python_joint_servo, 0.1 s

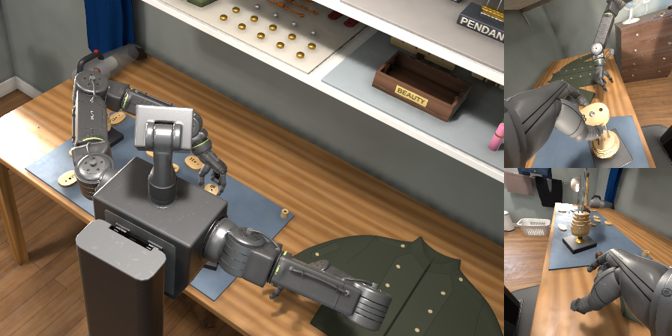R joints 64 83 -112 119 129 -28 -49, 275 -227 109, -40 34 -85, 65 76 0, 39, tips 12 4 105, 13 75 106, 6 36 62, -8 34 55, -18 33 50. L joints 100 47 -106 122 119 -42 -6, 352 31 299, -40 -12 -91, -28 96 0, 24, tips 14 -14 104, 13 -64 105, 5 -38 52, -9 -36 47, -18 -35 43. Torso joints 802. Base. Camera -734 -536 1596, 66 28 -70, 48 -87 11
right.servo_j([1.118, 1.451, -1.952, 2.074, 2.251, -0.497, -0.854])
right.gripper.move(0.039)
right.move_thumb(0.012, 0.004, 0.105)
right.move_index(0.013, 0.075, 0.106)
right.move_middle(0.006, 0.036, 0.062)
right.move_ring(-0.008, 0.034, 0.055)
right.move_little(-0.018, 0.033, 0.050)
left.servo_j([1.740, 0.821, -1.858, 2.136, 2.081, -0.740, -0.110])
left.gripper.move(0.024)
left.move_thumb(0.014, -0.014, 0.104)
left.move_index(0.013, -0.064, 0.105)
left.move_middle(0.005, -0.038, 0.052)
left.move_ring(-0.009, -0.036, 0.047)
left.move_little(-0.018, -0.035, 0.043)
torso.move(0.802)
base.move(0.000, 0.000, 0.000)

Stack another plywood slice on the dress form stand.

right.move_thumb(0.013, 0.004, 0.105)
right.move_middle(0.006, 0.037, 0.061)
right.move_ring(-0.008, 0.034, 0.054)
left.servo_j([1.714, 0.813, -1.871, 2.129, 2.056, -0.730, -0.134])
left.gripper.move(0.009)
left.move_thumb(0.015, -0.024, 0.103)
left.move_index(0.014, -0.054, 0.103)
left.move_middle(0.005, -0.038, 0.053)
left.move_ring(-0.009, -0.036, 0.046)
left.move_little(-0.018, -0.034, 0.043)
